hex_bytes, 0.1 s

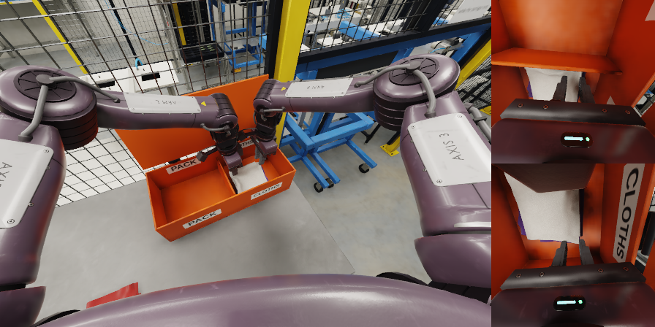R 55 563 446, -8 100 -4, -43 0 90, 22. L -47 563 398, 8 100 4, -43 0 90, 22. Base. Head -6 53. Camera 628, 0 80 60, 100 0 0

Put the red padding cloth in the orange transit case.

80B7EE77B800800800C2C7F57EE77B800800800C4A800800800800800
